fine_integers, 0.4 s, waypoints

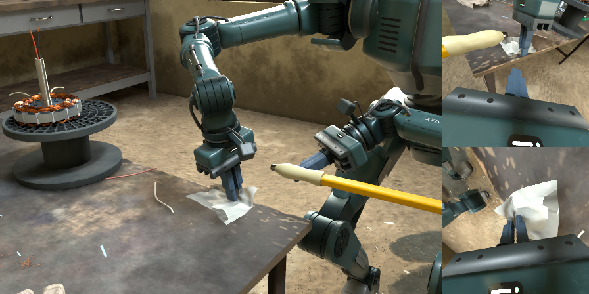R 442 -229 15, -21 5 -98, 95 -21 -22, 6. L 360 -137 47, 70 -56 -45, -63 -77 -1, 0. Camera 1075 221 432, -74 -56 -38, -60 80 -2
44165,-22881,1547,-23134,-18536,2026,616,35990,-13745,4702,22730,-8224,14098,0

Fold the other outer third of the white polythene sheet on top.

47013,-22011,1393,-23898,-8810,2733,827,37917,-15401,4642,22348,-7298,15418,48
